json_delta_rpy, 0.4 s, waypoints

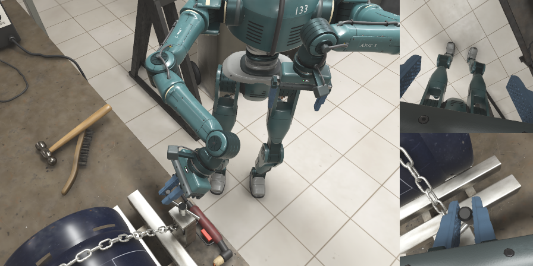R 655 -274 1108, 32 -63 -71, -89 -45 0, 16. L 415 37 1219, 0 0 -100, 0 -100 0, 110. Camera 995 -160 1835, -60 -5 -80, -9 100 0

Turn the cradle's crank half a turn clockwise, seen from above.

{"right": {"position": {"x": -16.8, "y": 8.5, "z": 0.0}, "rotation": {"roll": 0.2, "pitch": -0.1, "yaw": -14.5}, "grip": 0.27}, "left": {"position": {"x": -0.5, "y": -0.2, "z": 0.3}}}
